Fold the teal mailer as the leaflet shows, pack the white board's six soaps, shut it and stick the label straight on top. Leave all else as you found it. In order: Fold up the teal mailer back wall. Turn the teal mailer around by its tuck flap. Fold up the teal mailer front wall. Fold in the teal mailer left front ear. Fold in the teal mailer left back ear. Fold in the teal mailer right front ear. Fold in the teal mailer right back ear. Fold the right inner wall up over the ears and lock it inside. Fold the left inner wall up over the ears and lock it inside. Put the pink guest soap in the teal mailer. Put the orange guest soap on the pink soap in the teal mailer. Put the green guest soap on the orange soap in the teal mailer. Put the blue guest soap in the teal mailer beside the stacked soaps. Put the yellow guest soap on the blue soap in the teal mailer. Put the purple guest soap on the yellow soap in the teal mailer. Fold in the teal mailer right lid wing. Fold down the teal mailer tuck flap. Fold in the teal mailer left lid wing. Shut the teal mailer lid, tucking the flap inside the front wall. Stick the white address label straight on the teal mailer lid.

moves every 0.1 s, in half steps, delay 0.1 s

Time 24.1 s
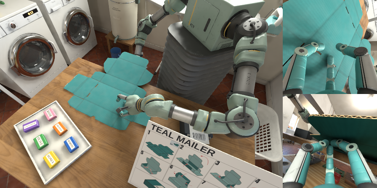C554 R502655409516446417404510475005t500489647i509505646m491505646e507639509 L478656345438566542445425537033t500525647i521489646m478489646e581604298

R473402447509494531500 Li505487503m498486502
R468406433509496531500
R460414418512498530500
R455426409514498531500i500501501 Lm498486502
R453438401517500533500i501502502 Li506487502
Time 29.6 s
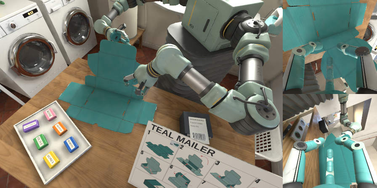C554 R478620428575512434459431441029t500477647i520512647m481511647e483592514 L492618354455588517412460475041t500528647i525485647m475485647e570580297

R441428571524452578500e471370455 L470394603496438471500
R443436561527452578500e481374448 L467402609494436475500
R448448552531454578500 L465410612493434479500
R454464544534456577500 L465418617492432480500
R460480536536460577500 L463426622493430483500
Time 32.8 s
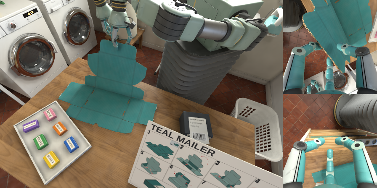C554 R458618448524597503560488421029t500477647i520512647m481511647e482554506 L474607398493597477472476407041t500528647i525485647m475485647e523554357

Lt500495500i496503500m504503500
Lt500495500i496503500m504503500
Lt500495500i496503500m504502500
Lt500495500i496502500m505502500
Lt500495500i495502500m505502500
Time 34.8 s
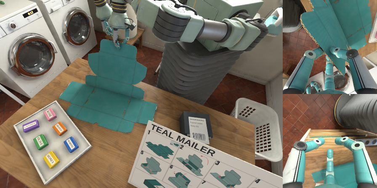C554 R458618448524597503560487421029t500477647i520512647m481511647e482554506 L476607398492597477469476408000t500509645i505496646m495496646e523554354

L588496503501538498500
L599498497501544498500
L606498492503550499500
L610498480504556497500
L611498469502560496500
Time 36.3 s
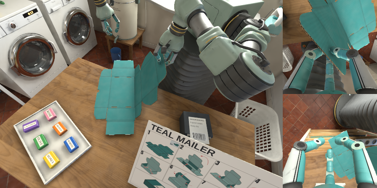C554 R459618448524597503560488421029t500477647i520512647m481511647e482554506 L525607369482598501402482505000t500509645i505496646m495496646e562558304

L473498400499570497500
L462498406497568496500
L449498413496566498500
L439498419496564498500
L431498426496560498500
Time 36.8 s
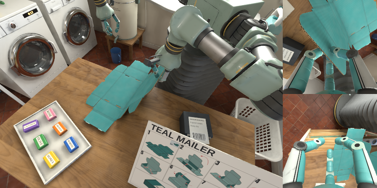C554 R459618448524597503560488421029t500477647i520512647m481511647e482554506 L517607345487599510420484558000t500509645i505495646m495496646e578559296

L427498435496558498500
L423498444496554498500
L420498454496552500500
L418498462496550500500
L419498469496548500500
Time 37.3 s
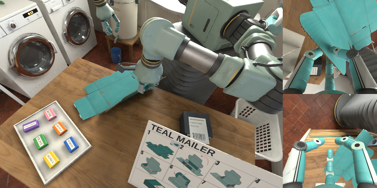C554 R459618448524597503560488421029t500477647i520512647m481511647e482554506 L500607332494599512450486586000t500509645i505495646m495496646e568556301

L423498476496542500500
L426498482496538500500
L435498488496534500500
L439496493496530500500
L451498496496526500500
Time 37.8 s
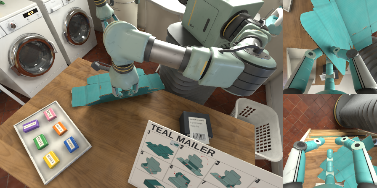C554 R459618448524597503560488421029t500477647i520512647m481511647e482554506 L485607328498599512476488596000t500508645i505495646m495496646e556554309

L461498499497520501500
L478498500
L491498500
hold
hold
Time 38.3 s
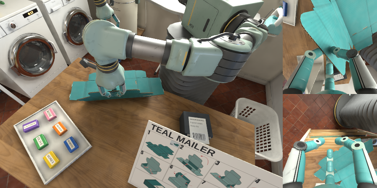C554 R459618448524597503560488421029t500477647i520512647m481511647e482554506 L476606327499599511489489599000t500508645i505495646m495495646e548553316

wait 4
L503500504
hold
hold
hold
Lt500479486i476516477m525516477
Lt500495495i492507490m509507490
Lt500513500i512495499m488495499
Lt500518501i519491501m481491501
Lt500521503
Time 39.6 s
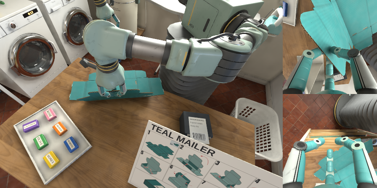C554 R459618448524597503560488421029t500477647i520512647m481511647e482554506 L476607327499599511489489599008t500514644i509494644m491494644e548553316

Lt500512502i512494502m488493502
Lt500504501m495497501
Lt500499500
L504480495
L505450485
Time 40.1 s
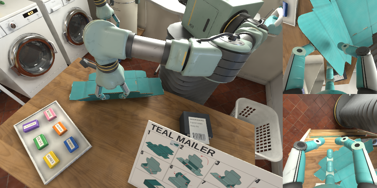C554 R459618448524597503560488421029t500477647i520512647m481511647e482554506 L476607327499599511489489599041t500529647i524486646m476486647e548553316

L504416482
L505396489
L505408498
L505444503
L504478502
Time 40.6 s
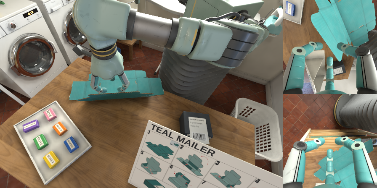C554 R459618448524597503560488421029t500477647i520512647m481511647e482554506 L477589325499599511489489599041t500529647i525486646m475486647e548542321

hold
hold
hold
B500499502
B500495506
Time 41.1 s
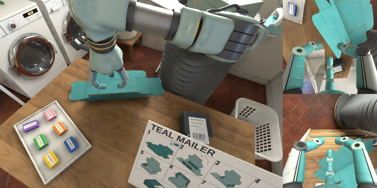C554 R459618448524597503560488421029t500477647i520512647m481511647e482554506 L477588325499599511489489599041t500529647i525486646m475486647e547542321

B500489512
B500482519
B501476527
B501470533
B502465539
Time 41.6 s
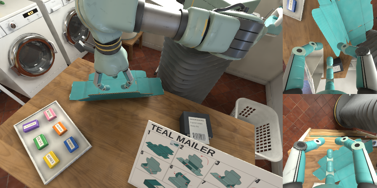C554 R455617446523597505566488425029t500477647i520512647m481511647e472554506 L481588324498599511483489598041t500529647i525486646m475486647e552542327

B502459545
B502454551
B502450556
B503446561
B504442565
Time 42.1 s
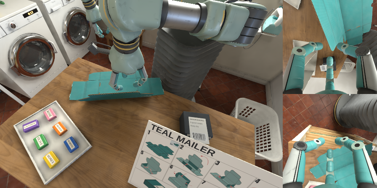C554 R444618441522597509578488438029t500477647i520512647m481511647e449554503 L492588326497599510465489593041t500529647i525486646m475486647e562542342

B505438569
B505435572
B505433575
B505431577
B505430579
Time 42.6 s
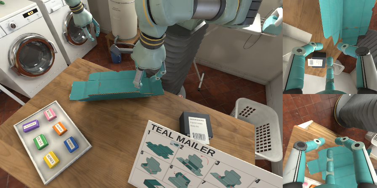C554 R432618431520597514590488458029t500477647i520512647m481511647e425554494 L505588331494599509445489583041t500529647i525486646m475486647e569542360

B505429580
B506429580
B506428580
B506429579
B505431577
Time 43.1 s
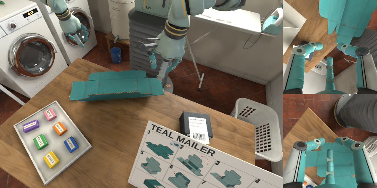C554 R420618414514597519599488489029t500477647i520512647m481511647e391554469 L520588342492599507422489561041t500529647i525486646m475486647e572542393

B505433575
B505435573
B504438570
B504441566
B503445562
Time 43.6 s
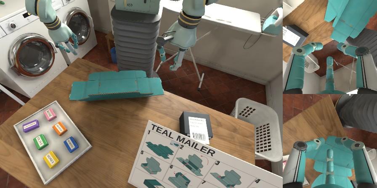C554 R414618398509597522598487515029t500477647i520512647m481511647e372554444 L530588354490599504408489538041t500529647i525486646m475486647e567542416

B503449557
B502453551
B502458546
B502464541
B502470535
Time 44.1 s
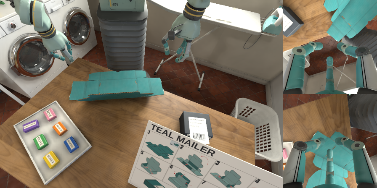C554 R412618386505597524594487532029t500477647i520512647m481511647e364554427 L534588364490599503403490521041t500529647i525486646m475486647e561542430

B501475528
B500481521
B500487514
B500494507
hold
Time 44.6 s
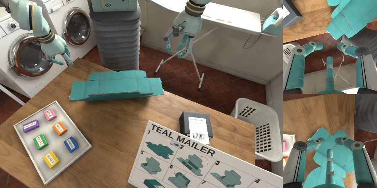C554 R412618379503597524590487541029t500477647i520512647m481511647e361554415 L536588370490599502401490512041t500529647i525486646m475486647e556542438

hold
R513496502499504502500t500497500i502501500m497501500 L501510521501514512500
R521498499498506504500 L495524538501528525500
R536502495497510505500t500498500 L484548561498538537500
R551508491497510505500 L471568577496542545500
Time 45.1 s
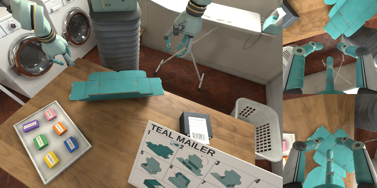C554 R415618379502597523591489539034t500475647i521512647m479512647e363554414 L536591373481598504404481521041t500529647i525486646m475486647e564546441

R568516489497512505500 L455584587492540549500
R579524488498512504500 L443592590489534550500
R584532488496512503500 L433598587485526548500
R585538486497510501500 L426600584483520548500
R585542486496510500500 L421602579483516548500
